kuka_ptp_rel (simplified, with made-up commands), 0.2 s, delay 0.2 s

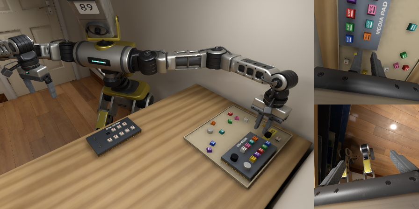R joints 102 52 -75 129 -68 104 -99, 306 -175 138, 0 0 -100, 0 -100 0, 110. L joints 76 110 -73 63 -87 95 -81, 160 727 69, 1 0 -100, -58 -82 0, 21. Torso joints 272. Base. Camera 775 509 563, -76 -26 -59, -32 95 0

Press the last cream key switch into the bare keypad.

R: PTP_REL {A1 -0.02, A2 -0.09, A3 -0.04, A4 -0.09, A5 -0.04, A6 0.01, A7 -0.01}
L: PTP_REL {A1 -1.73, A2 -6.27, A3 8.15, A4 -14.15, A5 -7.63, A6 0.55, A7 -8.88}
